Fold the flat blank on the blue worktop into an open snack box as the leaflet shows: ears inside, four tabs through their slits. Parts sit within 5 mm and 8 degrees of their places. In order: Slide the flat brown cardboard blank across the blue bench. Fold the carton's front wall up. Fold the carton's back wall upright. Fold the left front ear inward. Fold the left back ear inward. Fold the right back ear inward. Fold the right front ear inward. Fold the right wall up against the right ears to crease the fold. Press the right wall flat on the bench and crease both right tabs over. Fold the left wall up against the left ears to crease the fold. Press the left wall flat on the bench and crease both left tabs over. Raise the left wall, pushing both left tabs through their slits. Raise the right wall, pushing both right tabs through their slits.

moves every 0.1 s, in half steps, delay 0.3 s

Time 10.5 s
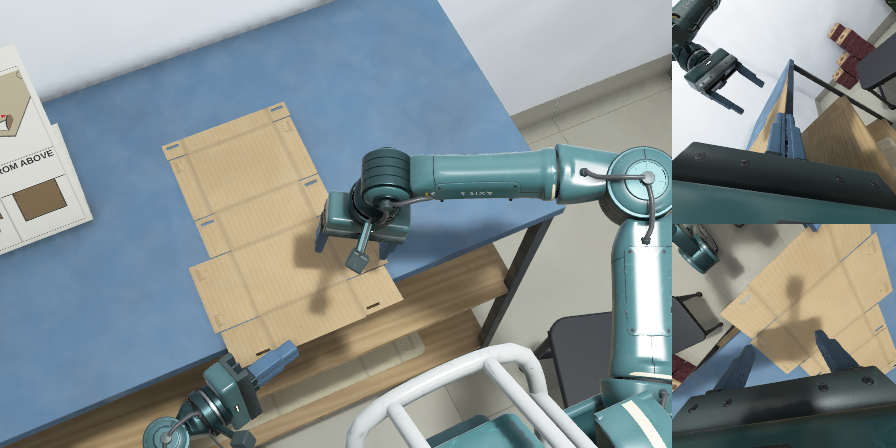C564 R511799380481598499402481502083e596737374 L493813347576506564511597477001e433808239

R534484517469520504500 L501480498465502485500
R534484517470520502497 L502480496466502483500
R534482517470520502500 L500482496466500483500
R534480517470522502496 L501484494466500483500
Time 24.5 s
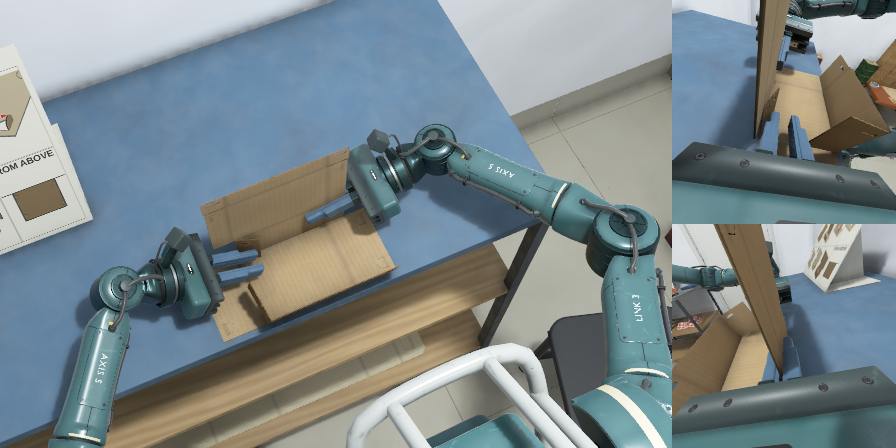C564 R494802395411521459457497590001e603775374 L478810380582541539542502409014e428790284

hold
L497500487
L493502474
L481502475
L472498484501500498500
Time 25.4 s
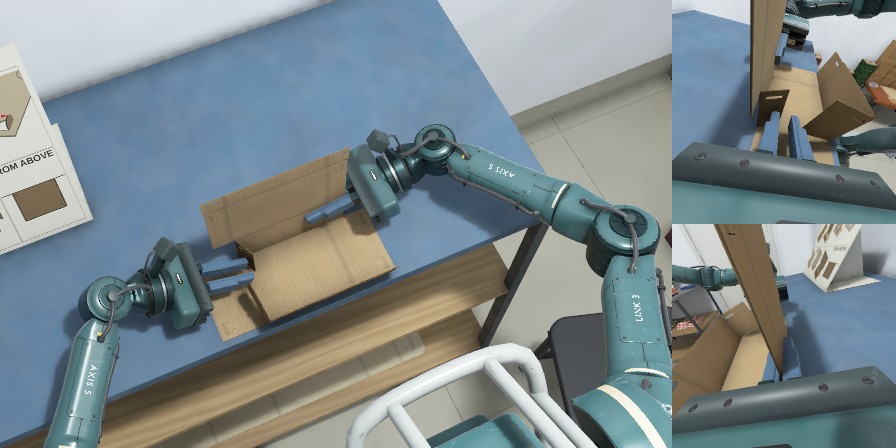C564 R494802395411521459457497590001e603775374 L472810375583540540543501410014e425790279

L478466525
L488472523
L495484515
hold
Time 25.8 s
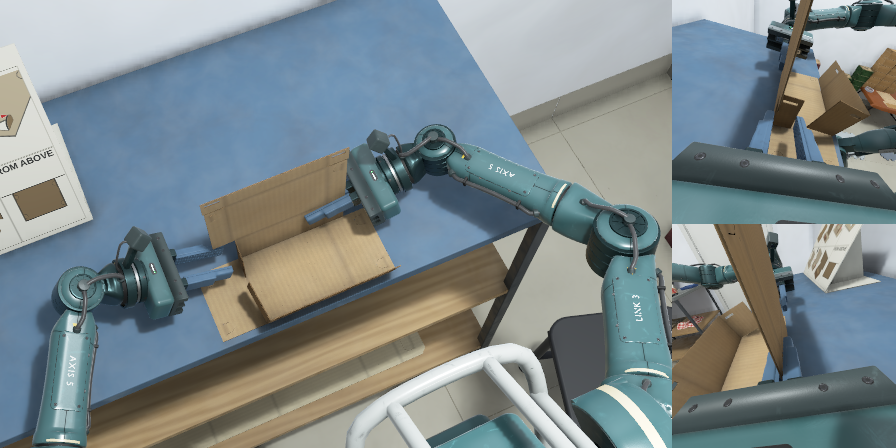C564 R494802395411521459457497590001e603775374 L466805378584537540543500410028e426788281

L500500500
hold
hold
hold
L505484503
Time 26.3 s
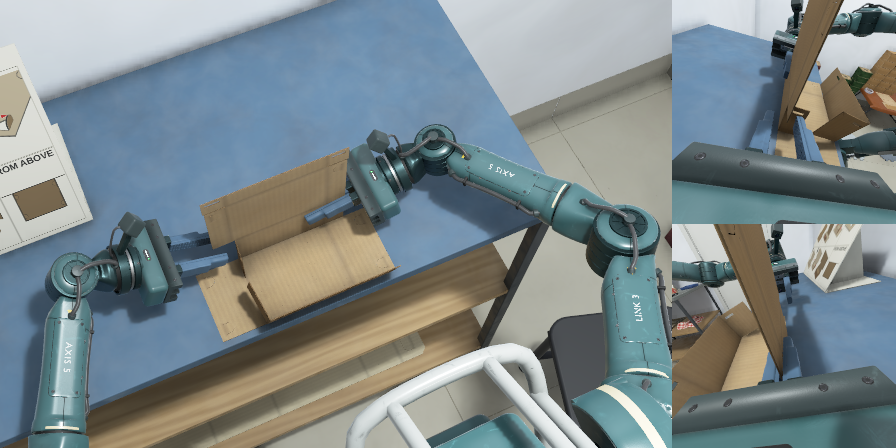C564 R494802395411521459457497590001e603775374 L465801381584537540543500410028e426786284

L513468505
L521468508501500503500
L526478511501498503494e496484507
L533496515
L534512517502500501500
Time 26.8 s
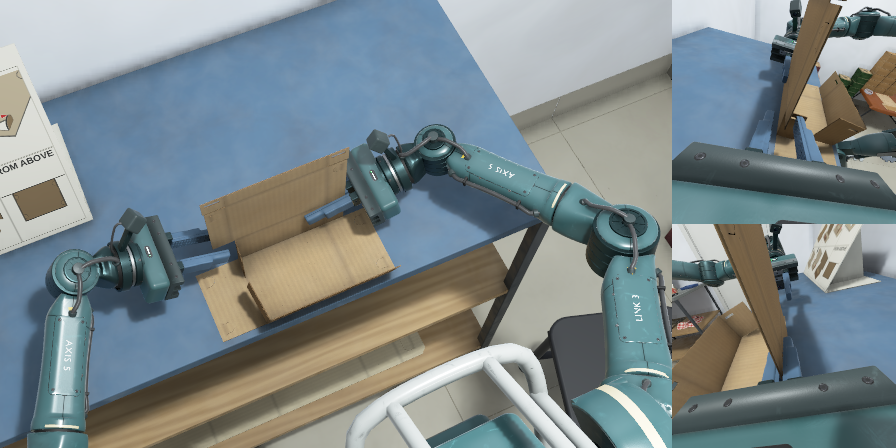C564 R494802395411521459457497590001e603775374 L467797382584538540543500410028e426784285

L535520515
L529518513502500501500
L518510509
L505504503502500501500
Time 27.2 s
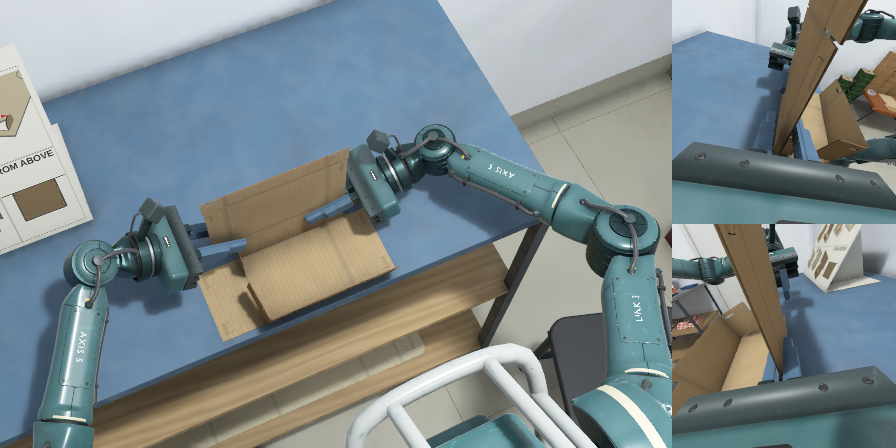C564 R494802395411521459457497590001e603775374 L474797385583538541543502410022e428785288

L500500500
L500500500500500500477
hold
hold
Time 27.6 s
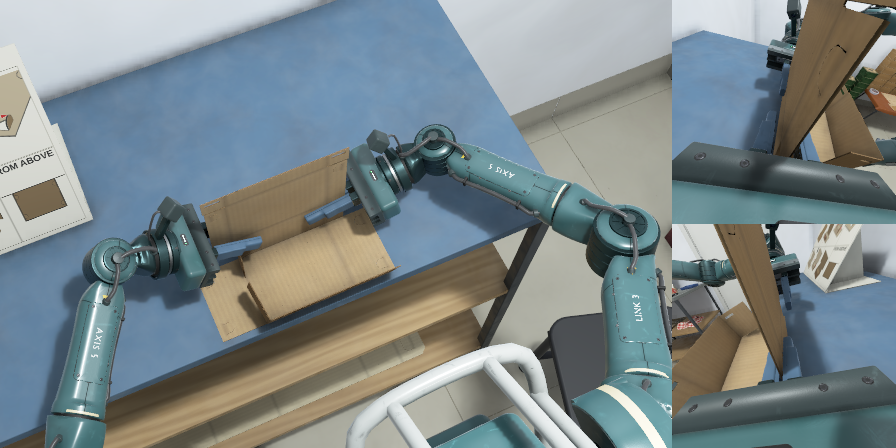C564 R494802395411521459457497590001e603775374 L477799386583538541543503410022e428785289

hold
hold
hold
hold
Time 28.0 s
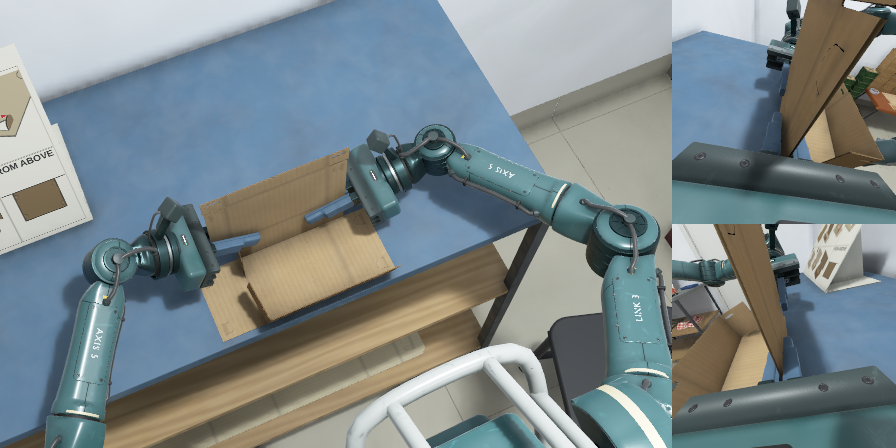C564 R494802395411521459457497590001e603775374 L477799386583538541543503410001e428785289

hold
R500502500500500500519
hold
hold
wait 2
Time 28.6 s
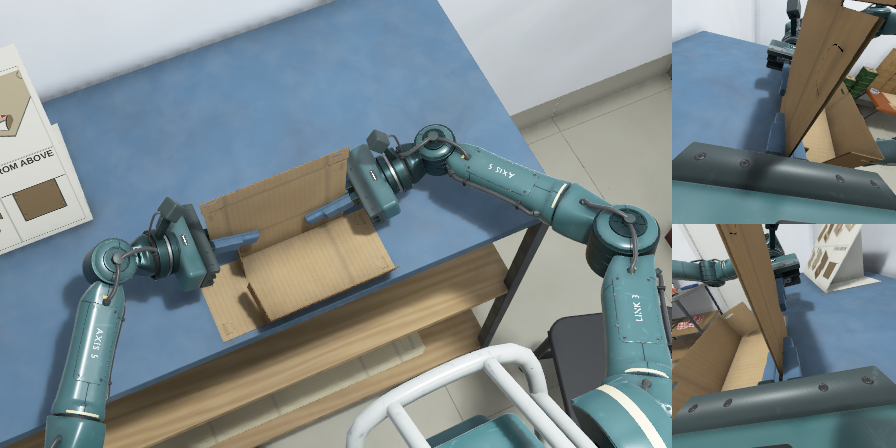C564 R494802395412521458457497590007e603776374 L477799386583538541543503410001e428785289

hold
R511506505501500494500
R531518514506500483500
R546526519510500476500
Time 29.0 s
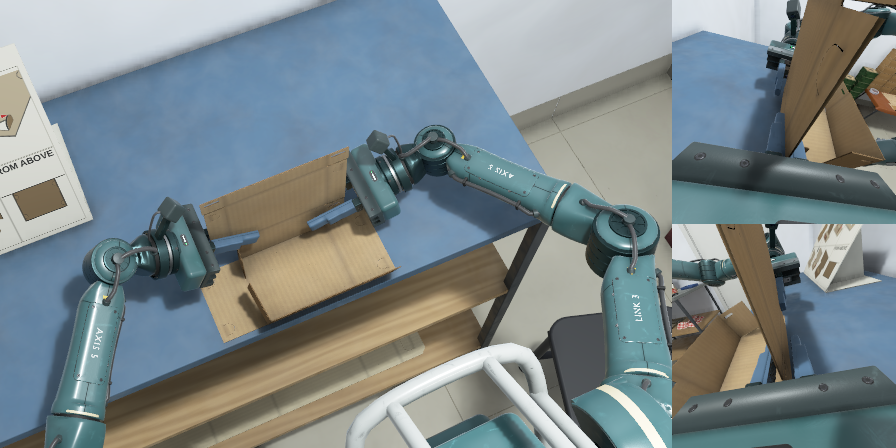C564 R494802395411521459457497590020e603776374 L477799386583538541543503410001e428785289

R551526519510500476500
R537520515507500481500
R517508506505500491500
R502502501
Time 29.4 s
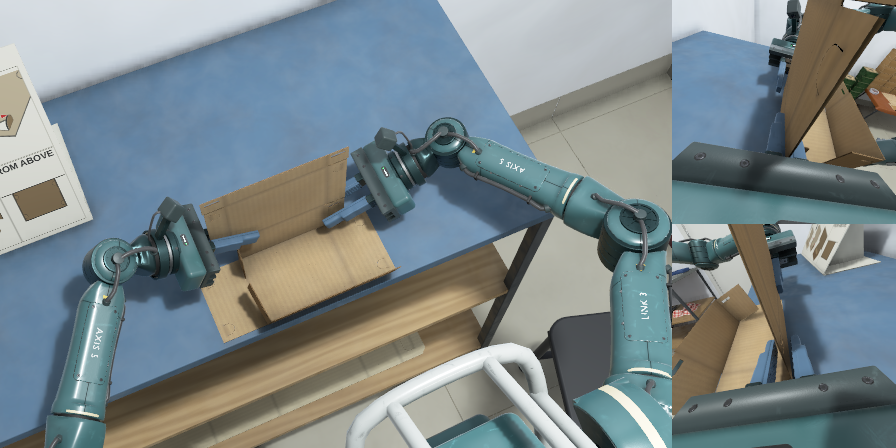C564 R501806398415534460457498590020e606772375 L477799386583538541543503410001e428785289

hold
hold
R500500500
hold
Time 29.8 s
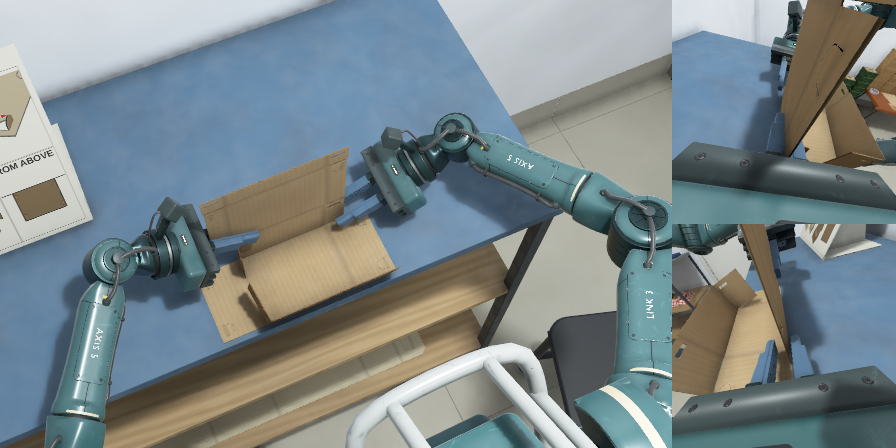C564 R505808399417541461457498590020e608770375 L477799386583538541543503410001e428785289

hold
R509502496
R518502491
R514502485
R505500478
R499500475
R493500474e504490502 L499500502
